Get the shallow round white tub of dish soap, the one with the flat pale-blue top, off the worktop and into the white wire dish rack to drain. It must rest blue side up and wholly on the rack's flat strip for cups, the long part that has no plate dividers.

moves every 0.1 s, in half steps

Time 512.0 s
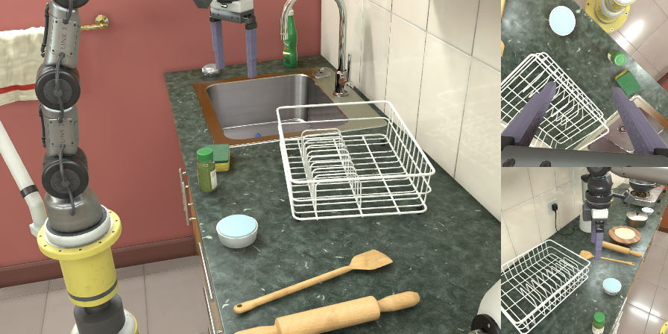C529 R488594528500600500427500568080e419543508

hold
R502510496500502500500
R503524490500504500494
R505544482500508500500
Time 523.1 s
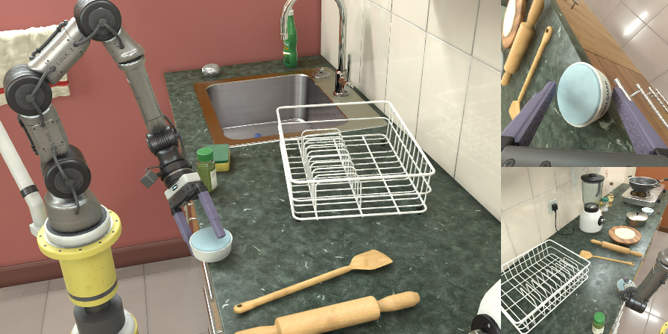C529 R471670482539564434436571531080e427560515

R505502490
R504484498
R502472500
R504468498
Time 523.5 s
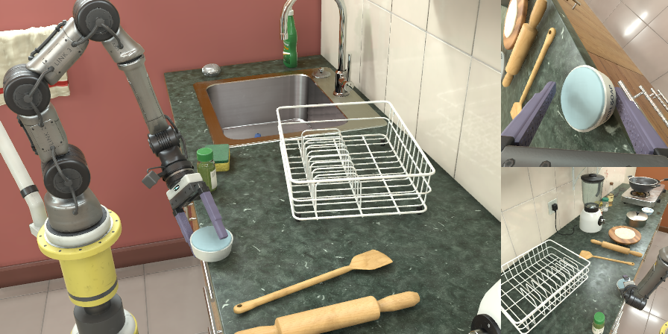C529 R472668481539564434436571531080e425558513

R508466496
R508470498500502498500
R508480504506510492500
R511488511511520483500
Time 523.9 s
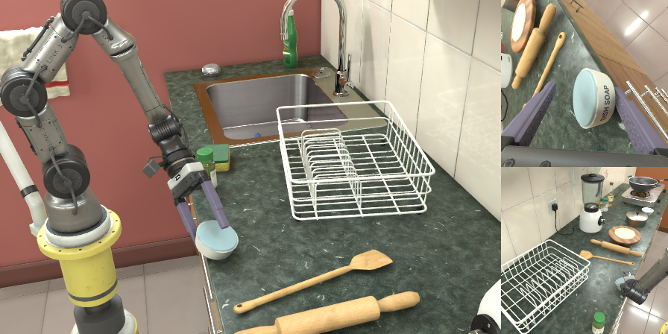C529 R474662481539564434439572534080e421555511

R513494515515522479500
R511498515515522477500
R511498513515522477500
R513498513515524479500
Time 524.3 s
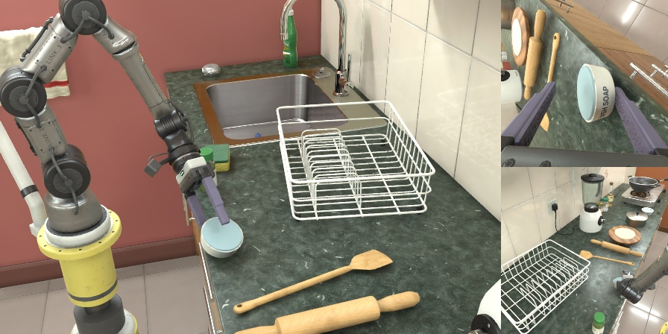C529 R476661484538565434459576551080e421555512

R517500513515524479500
R517500511515522479500
R517500509515522477500
R514500507515520479500
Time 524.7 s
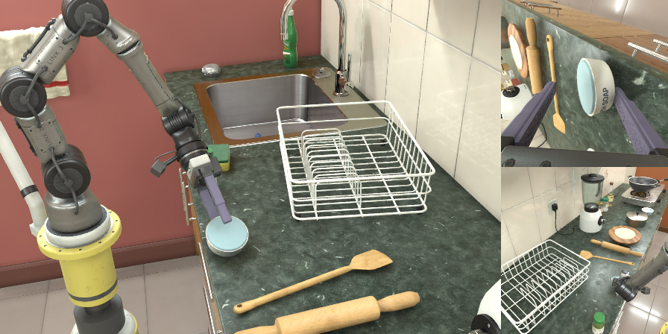C529 R480661486538566435482574565080e422557512

R510500503509512487500
hold
hold
R500500500500500500460
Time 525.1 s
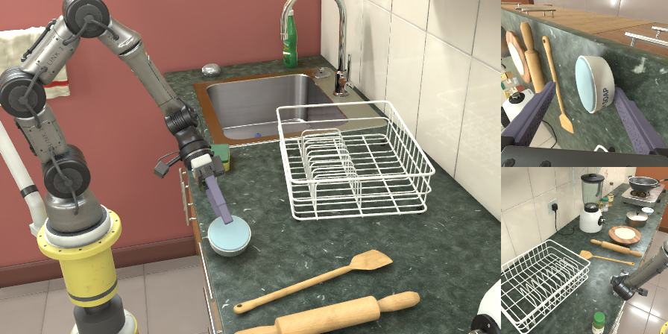C529 R481661487538567436489572569080e422557512

R500498500500500500460
R500498500500500500460
R500500500500500500464
hold
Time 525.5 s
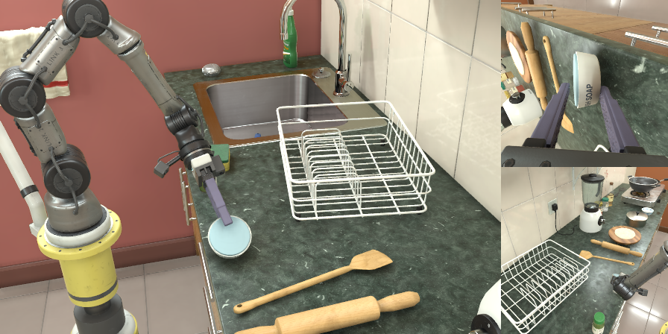C529 R481661487538567436490572569034e422557512

hold
hold
R500500500500500500492
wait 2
R504484502
R510464505
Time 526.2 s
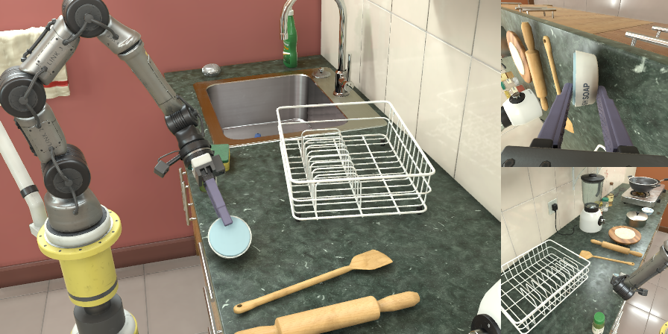C529 R481659487538567436489572569033e421556512

R529442512500498500500
R547428519500496502504
R562424524500496502500
R572424530500496500500
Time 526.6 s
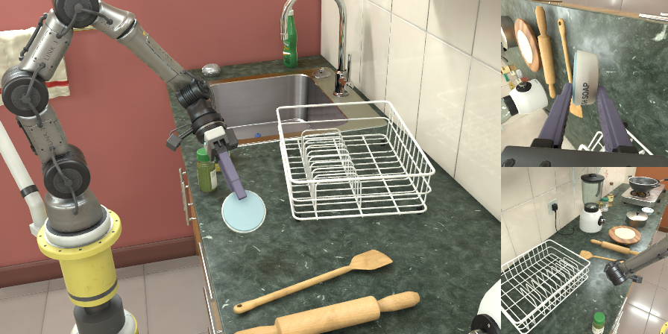C529 R491645491538568437487571569032e419551511

R576426532500494500500
R580430533502494502500
R584438535502494502500
R590448537500494502500
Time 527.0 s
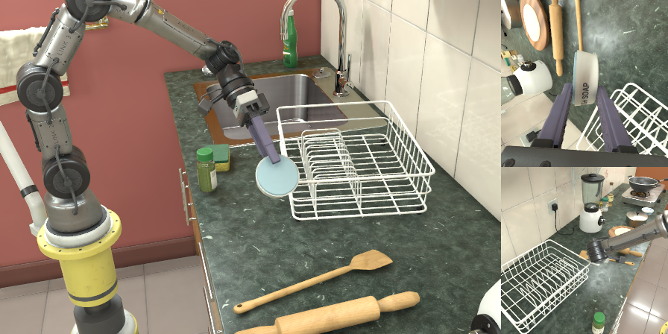C529 R508630498539569440483570570032e425550513

R594462538500494500500
R599472540500494500500
R601482542500494502500
R601492544502494502500
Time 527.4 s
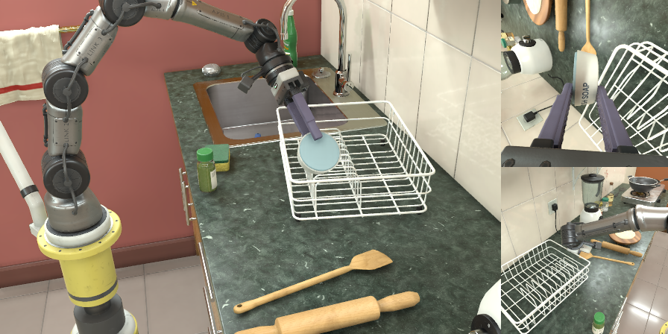C529 R529624507540571442479569569032e440555518

R603498542502494500500
R603500542500494500500
R601504542500494500500
R597506540502494500500
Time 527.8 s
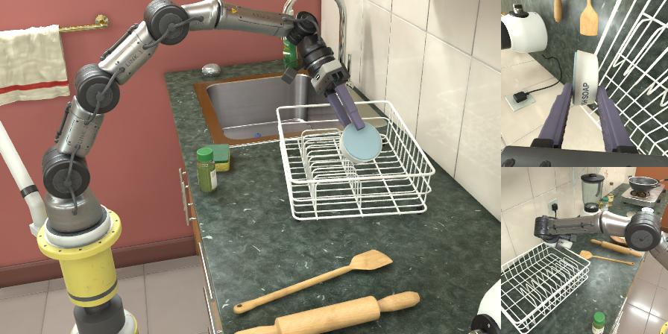C529 R551625516541572444475568569032e458568525

R590512537502494500500
R580518533500494500500
R560518524
R537514516500498498500
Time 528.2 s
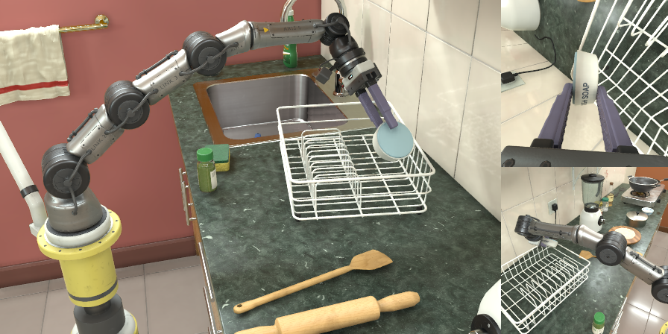C529 R567628522542573446472567569032e473586531

R518506507
hold
hold
hold
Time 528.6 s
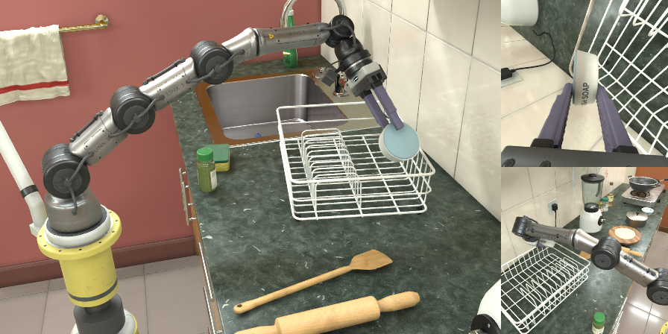C529 R570629524543573446472567569032e475589532

R500510500
R500526502
R498546502500498498500
R498560502
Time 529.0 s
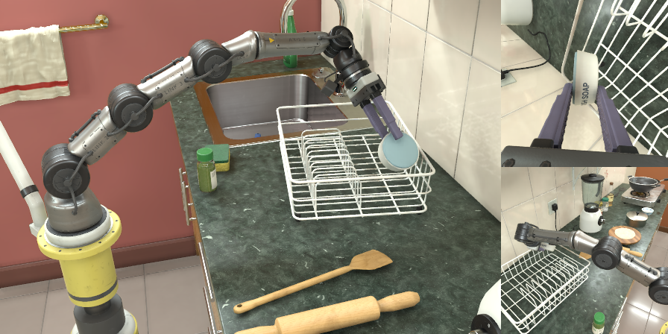C529 R570637524544572447472567569032e475589531

R498568500
R498566500
R500552500
R500538500
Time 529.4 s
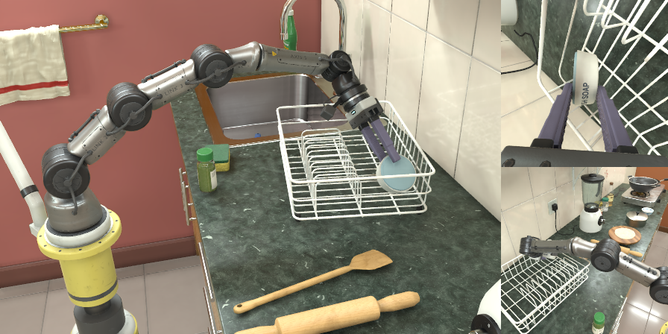C529 R570650524544572447472567569032e475591532

R500526500
R500516500
R500508500
hold
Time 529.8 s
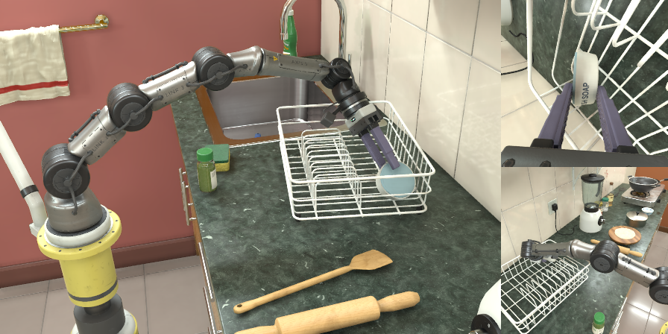C529 R570653524544572447472567569032e476593532

hold
hold
R500498500500500500510
hold
hold
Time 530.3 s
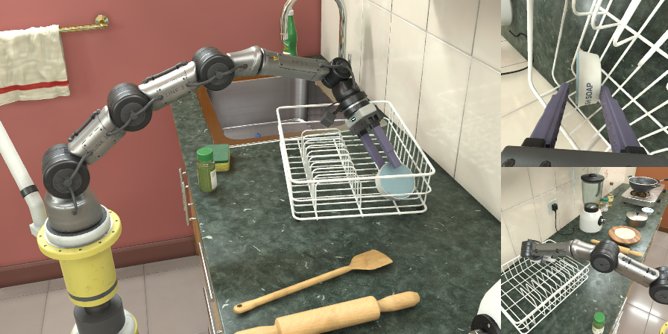C529 R570653524544573447472567569042e476592532

hold
R498508502504500502521
R496520506512500503500
R495528510514500505500
